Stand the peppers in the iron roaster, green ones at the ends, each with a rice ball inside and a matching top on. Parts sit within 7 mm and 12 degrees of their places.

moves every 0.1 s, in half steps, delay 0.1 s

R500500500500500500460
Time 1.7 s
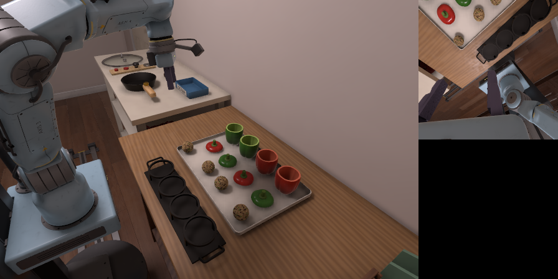C537 R473565398511599490506490401072e426522333

R514498505500500498460
R537496512502500496461
R565500522502500492500
R587508529505502490500
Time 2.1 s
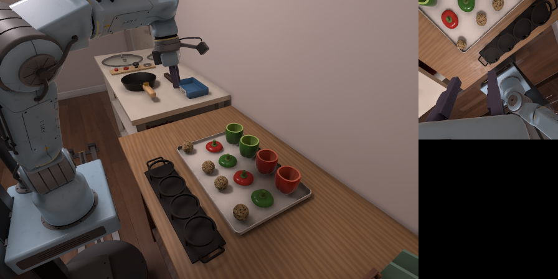C537 R481565401515599491505491401033e430523337

R598516534505502486500e562526534
R602524534505500482500e569534528
R600530534507500482500e565536526
R598534534507500482500e561538525
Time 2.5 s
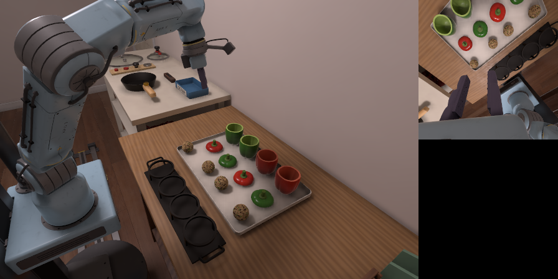C537 R502569408525597495503494400031e443529344

R598540534507502480500e561542525
R596544533507502480500e559544523
R592546531505500482500e557546525
R589550529505500484500e555548525
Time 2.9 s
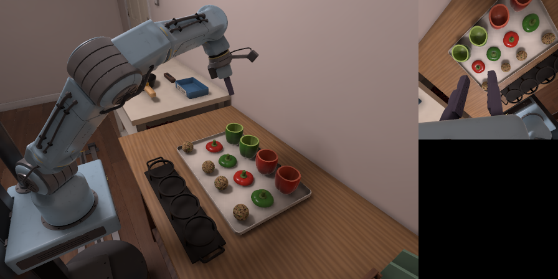C537 R523578414537593498502498400031e456538350

R575550524505500486500e545544521
R555544517505500490500e535538514
R531530512502500494500
R512514505
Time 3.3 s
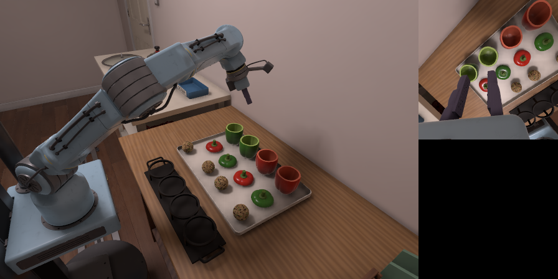C537 R535588418544590500501500400031e464546354

hold
hold
hold
R500504500
R500514500e500514498
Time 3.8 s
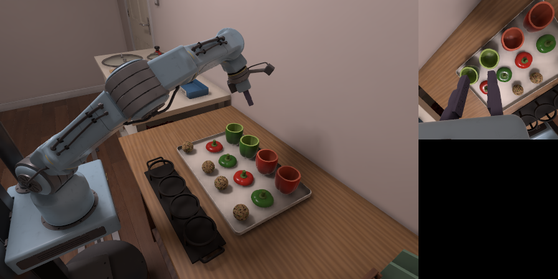C537 R535588419544590500501500400031e464547354

R500528500e500530498
R500540500e500540498
R500548500e502542498
R500548500e500542498
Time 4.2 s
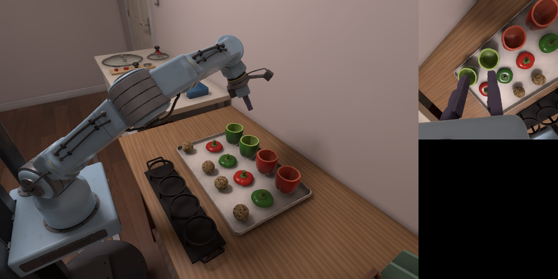C537 R535595419544590500501500400031e465554353

R500544500e500542500
R500540500e500542500
R500540500e500540500
R500540500e500540500
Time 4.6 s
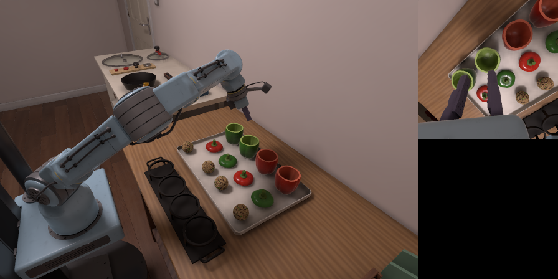C537 R536605419544590500501500400031e465563353

R500538500e500540500
R500542500e500540500
R500538500e498538500
R500538500e500540500
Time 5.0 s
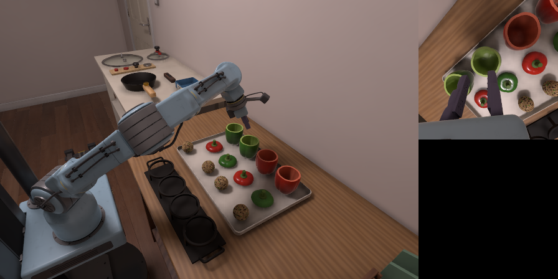C537 R535614418544590500501500400031e465572353

R500538500e500540500
R500536500e498538500
R500526500e496534502
R500512500e498520502
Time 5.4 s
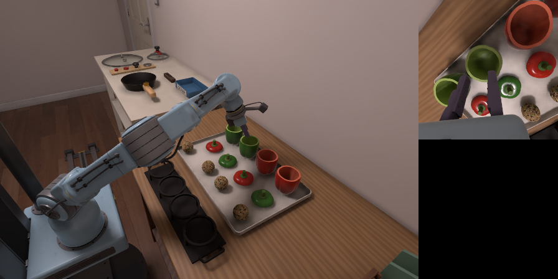C537 R536622418544590500501500400031e464580353

hold
hold
hold
hold
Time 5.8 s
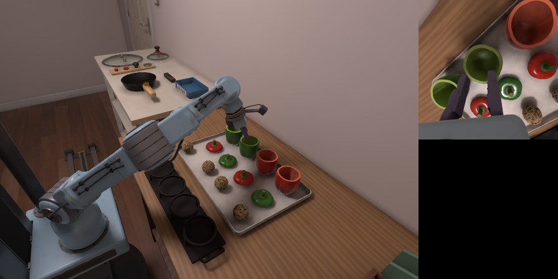C537 R536622418544590500501500400031e464581353

R500504496
R500508492
R508522492
R516538497
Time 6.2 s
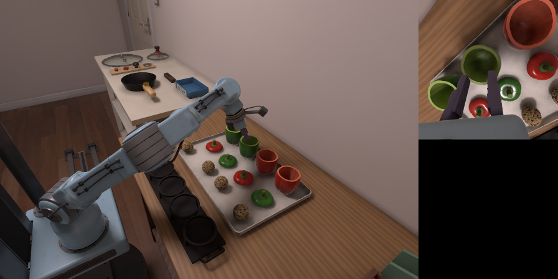C537 R536625417544590500501500400031e465582352

R520542499
R516534499
R512522501
R506514500500500500509
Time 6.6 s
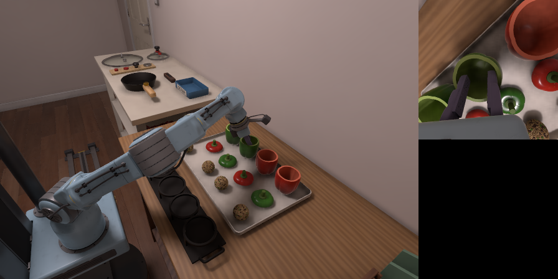C537 R540632417544590500501500400031e468586353

R502506500
hold
hold
hold
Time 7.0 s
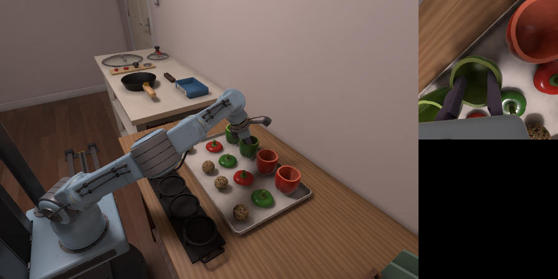C537 R540633417544590500501500400037e468586353

hold
R500488500
R500476500
R498462502e494492504
R498454496
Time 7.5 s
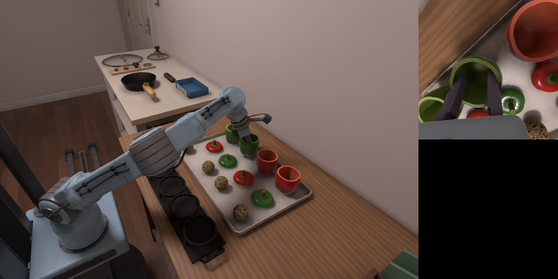C537 R540628417544590500501500400037e467585353

R487456475500502500500
R475460451500504500500
R462470424500506500500
R453478407500508500500e447468415
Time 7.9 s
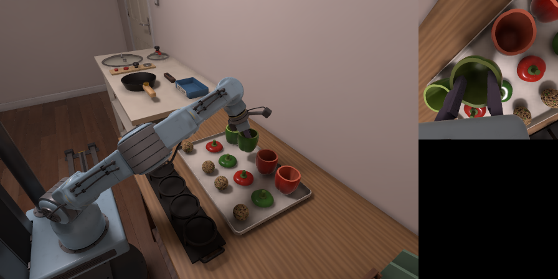C537 R535620407544590499499500400037e460578346

R448486399502510500500e441472411
R448490399500510500500e437474414
R448492399500510500500e432476420
R449496401500512500500e430482424
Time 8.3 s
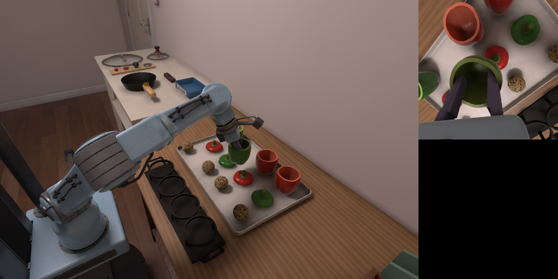C537 R524617386544590496492500400037e447572327

R448496399500512500500e428486428
R448498399500512500500e426490432
R450500399500512502500e423494436
R448502397500512502500e421498438
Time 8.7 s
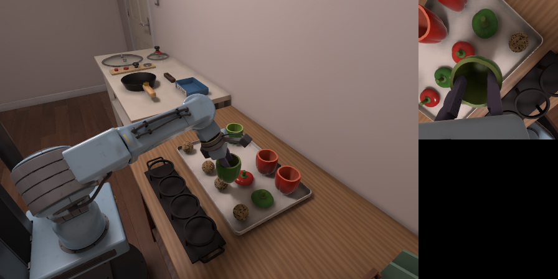C537 R512617364544590493483500401037e431570312

R448502399500510500500e419502439
R449504401500510500500e421506444
R450506399500510500500e419510447
R451508403500508500500e423514452
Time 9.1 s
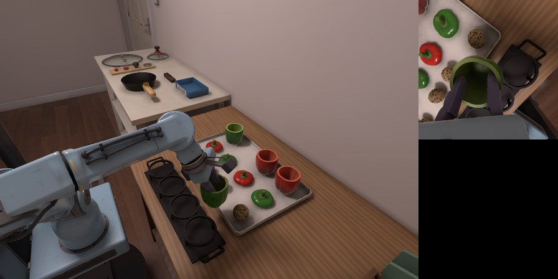C537 R501618342543590489475500403037e413571299

R458512420500506502500
R471516440500504502500
R486512471500502500500
R495504490
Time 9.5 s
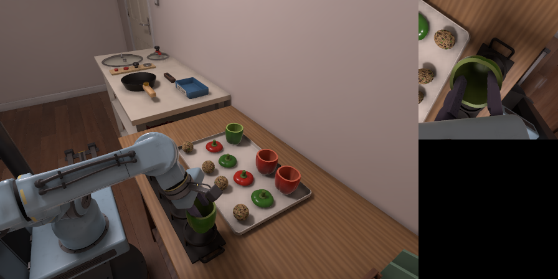C537 R494620329543590488472501404037e402574293

R500500500
hold
R500502500
R498514500
R496530498
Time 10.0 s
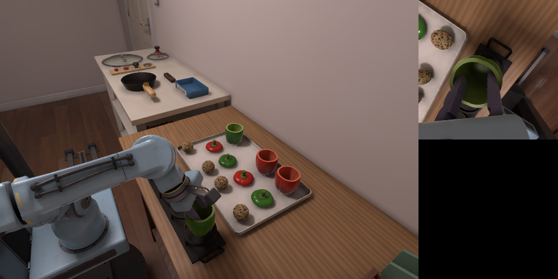C537 R494621329543590488472500404037e402575293

R498540498
R500540500
R500534500e509518486
R498526500
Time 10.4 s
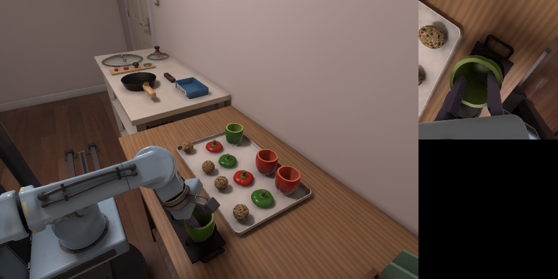C537 R493629328543590488472500404037e404578290

R500516500
hold
R500502500
R500500500500500500490
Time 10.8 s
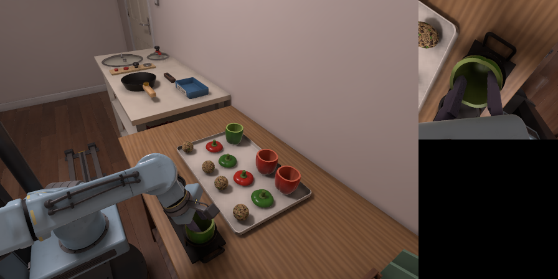C537 R493632328543590488472500404037e404579289

R500500500500500500490
R500500500500500500497
hold
hold
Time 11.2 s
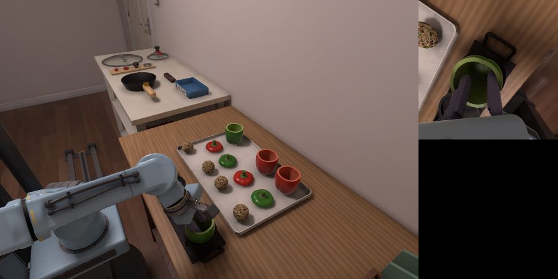C537 R493632328543590488472500404031e404579289

hold
R498494504
R494486508
R488472507
R487462509
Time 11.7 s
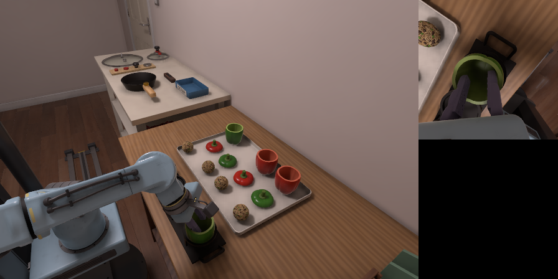C537 R492630329543590488472500404031e403577291

R509464525500504500500
R538470540500506500500e546480533
R563478554500508500500e576482544
R575484558500510500500e587482555
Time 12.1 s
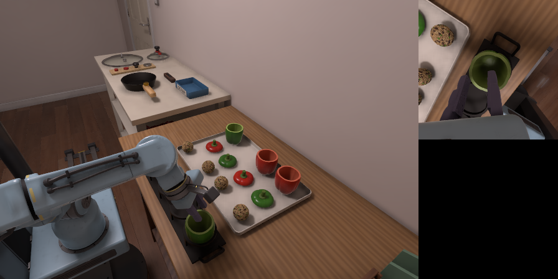C537 R497623336542590487469501405031e411573297

R583486563500512500500e591484561
R585488561498514498500e592492565
R583490561498514498500e588500567
R583492561500514498500e588506569
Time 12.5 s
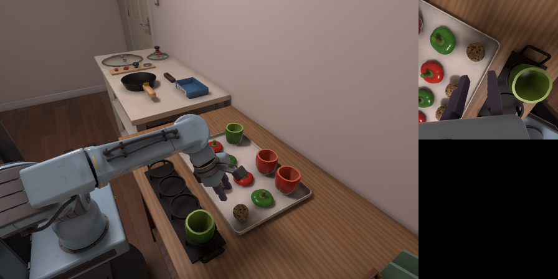C537 R515620349541589482460500408031e431571311

R585492561500514498500e586510573
R587496559498514498500e586518575
R587498559498514500500e584526579
R589502557500514500500e581532585
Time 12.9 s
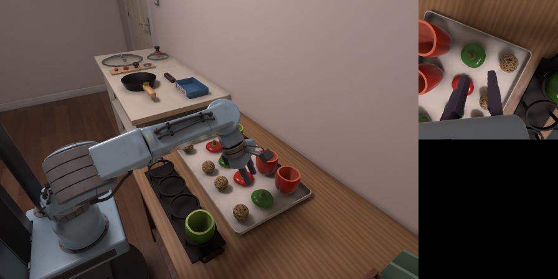C537 R533618362539589477451500413031e449574328

R587504555500512498500e577538586
R587510551498512498500e573546586
R576520538498510498500e562548574
R561528525500506500500
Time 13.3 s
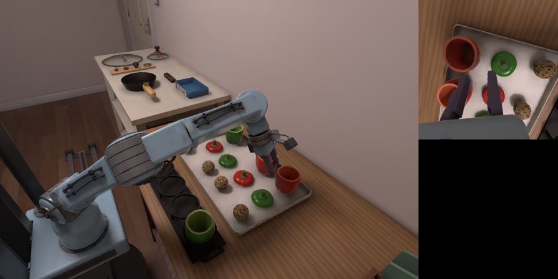C537 R552619373537589474442500418031e465583346

R538530506500502500500
R520528495
R508518492
hold
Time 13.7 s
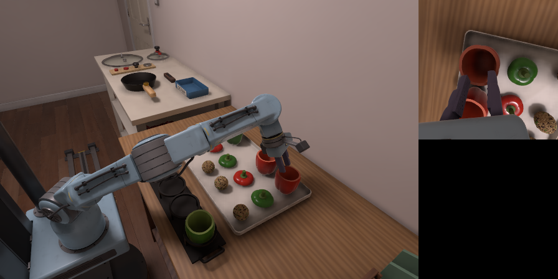C537 R559625375537589473441500419031e469588350

hold
hold
R504508496
R508518492
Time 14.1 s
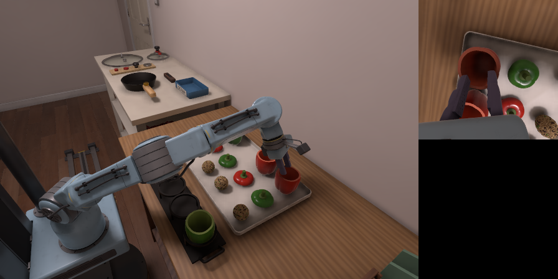C537 R559626374537589473441500419031e469589349

R511526489
R513528491
R510522495
R506514496500500500509
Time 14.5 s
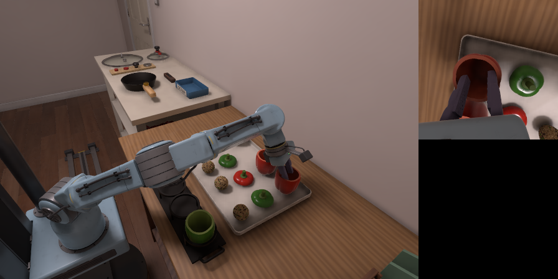C537 R562632372537589473441500419031e471592348

hold
hold
hold
hold
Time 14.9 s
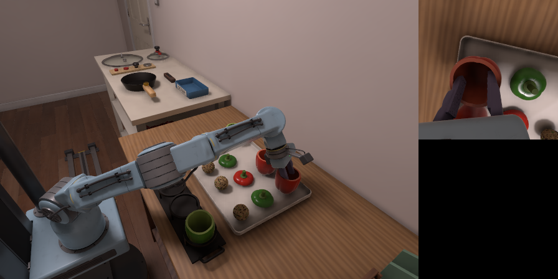C537 R562632372537589473441500419038e471592348

hold
R500488500
R500474500
R500460502
R496454500e493488510
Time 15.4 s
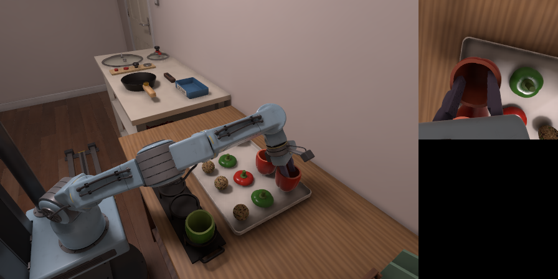C537 R562628372537589473441500419039e470590350

R476456493500496500500
R453462483500492500500
R425466476500488498500
R407476473500486500500e425444414
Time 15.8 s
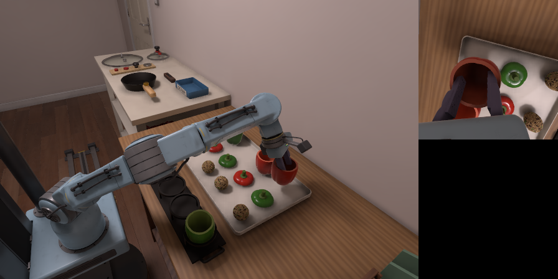C537 R552619369539589475446500416039e462582342

R398484468500482500500e419450411
R398490468500480500500e414456417
R398494468500480502500e412464425
R398496468502480502500e410470427
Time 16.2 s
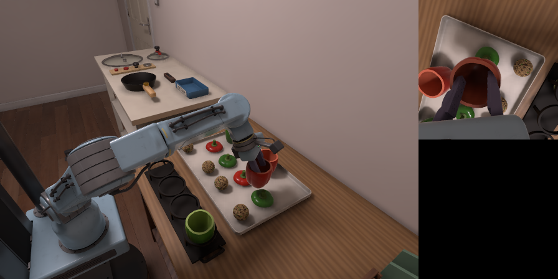C537 R530617363542589480458499409039e444572324

R400498468502480500500e410478431
R396500468500478500500e406484433
R396502468500478502500e407492437
R400504468500480502500e409500439
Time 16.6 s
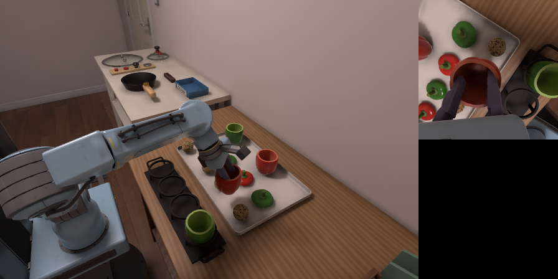C537 R508617356545589487473500404039e424568310

R398506468502482500500e409508439
R402510468502484500500e411516441
R411514471500486502500e421520447
R431520478500490502500e440522459
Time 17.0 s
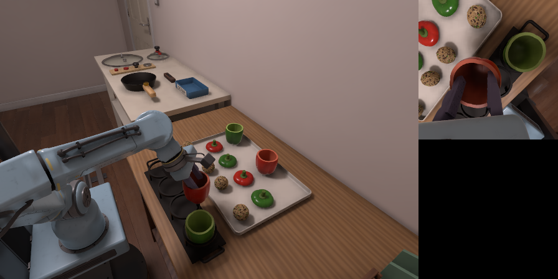C537 R487619350546589493485500401039e405571297

R459532486e470520470
R486542495
R500542500
R500538500
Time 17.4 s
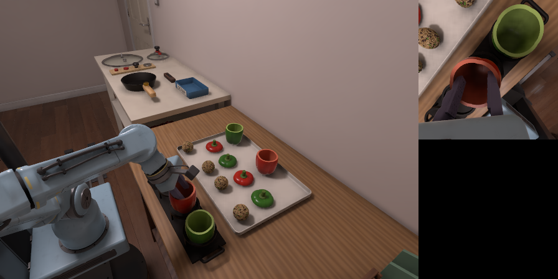C537 R482627348545589494487500401039e402574293

R500526500
R500518500
hold
hold
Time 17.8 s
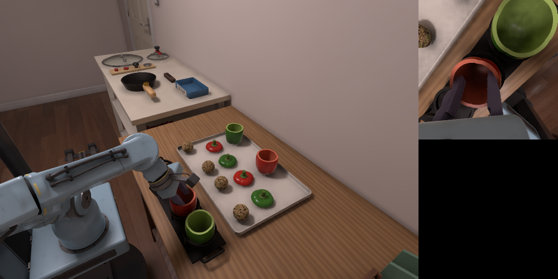C537 R482631348545589494487500401039e404575292

hold
R502500500
R502502500
R502504500
hold
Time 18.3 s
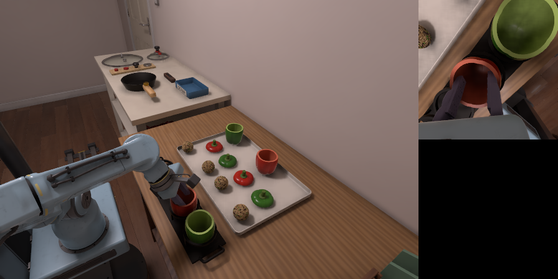C537 R482632348545589494487500401039e404575292

R500502500
R500502500500498500490
R500502500500498500490
R500502500500500500490
hold
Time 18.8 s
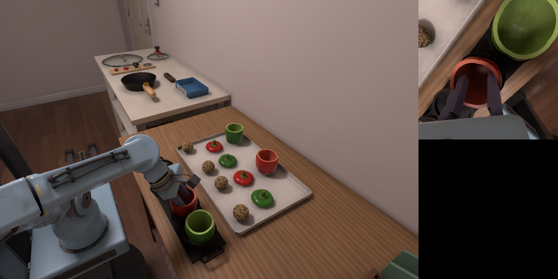C537 R482632348545589494488500401029e404576292

R500500500500500500504
hold
hold
hold
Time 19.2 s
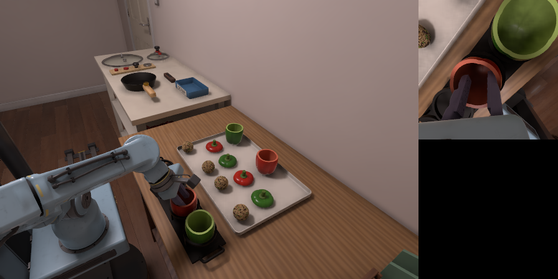C537 R482632348545589494488500401031e404576292

hold
R498494504
R494486506
R486472505
R484462507
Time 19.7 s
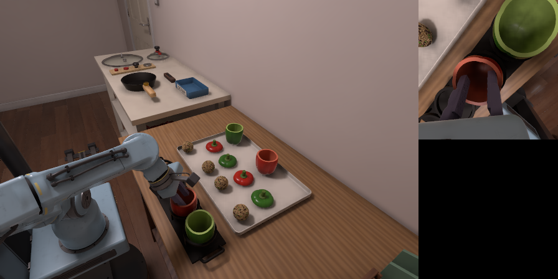C537 R481630349545589494488500401031e402574293

R501460520500502500500
R526466534
R553474549500504500500e562476544
R573480558500506500500e581478555
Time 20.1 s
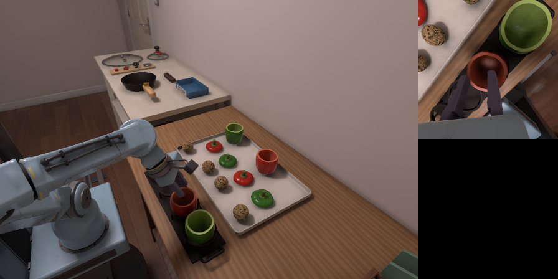C537 R484622354545589494487500401031e408570300

R583488563500508500500e587480565
R585490563500508500500e584486567
R587494561500508500500e584494567
R587496561500508498500e584500567
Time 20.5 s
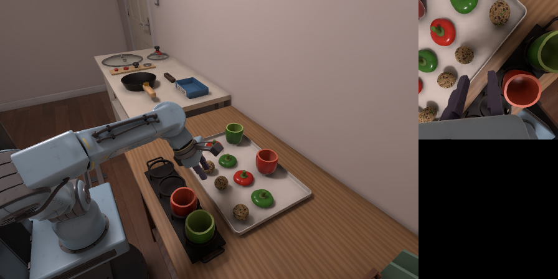C537 R501619368544589491481500402031e426566314

R589498561500508498500e584508569
R589500559502508500500e582516569
R589502559502508500500e582524571
R587504557500508500500e578530570
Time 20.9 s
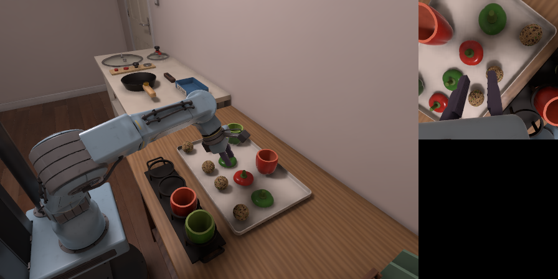C537 R521619380544589489475500403031e445570329

R589506557500506500500e576536574
R589510555500506500500e572540576
R578514546500504498500e560540567
R564520536500504498500e549538555
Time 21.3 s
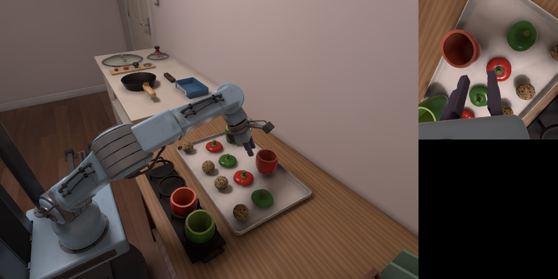C537 R539620392543589487470500405031e460577345

R543524516
R524526503
R510518495
hold
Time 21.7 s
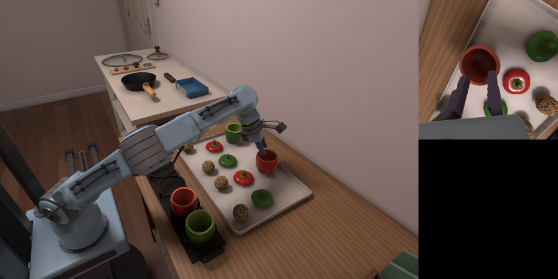C537 R547625396543589486468500405031e464582349

hold
hold
R500502500
R502504502
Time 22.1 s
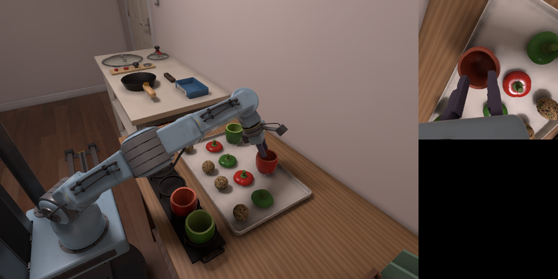C537 R547625395543589486468500405031e464582349

R506512500
R510518499
R512524497
R512528497
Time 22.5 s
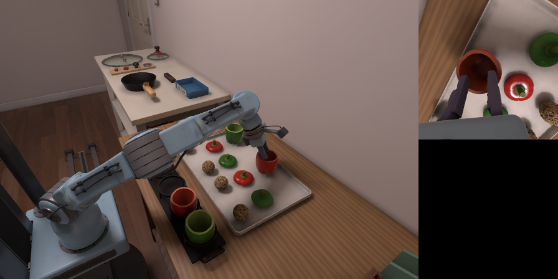C537 R549629395543589486468501405031e466584349

R510524497
R506514498500500500509
hold
hold
